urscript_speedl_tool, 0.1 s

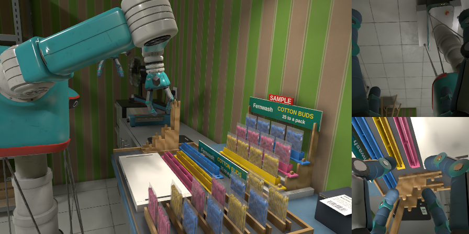R -44 148 801, 17 99 3, -74 11 67, 48, tips 0 -31 123, 31 0 123, 0 31 123, -31 0 123. L -318 51 1184, 0 100 0, 90 0 -44, 126, tips 0 73 123, 73 0 123, 0 -73 123, -73 0 123. Base. Camera 372, 1 21 98, 100 -3 0

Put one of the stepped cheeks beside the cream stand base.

speedl(in_tool([-0.127, 0.127, 0.126, 0.10, -0.20, -0.38]), a=5) # right
rq_move(158) # right
set_thumb([0.000, 0.000, 0.000]) # right
set_index([0.000, 0.000, 0.000]) # right
set_middle([0.000, 0.000, 0.000]) # right
set_ring([0.000, 0.000, 0.000]) # right
speedl(in_tool([0.000, 0.000, 0.000, 0.00, 0.00, 0.00]), a=5) # left
rq_move(0) # left
set_thumb([0.000, 0.000, 0.000]) # left
set_index([0.000, 0.000, 0.000]) # left
set_middle([0.000, 0.000, 0.000]) # left
set_ring([0.000, 0.000, 0.000]) # left
set_base([0.000, 0.000, 0.00])
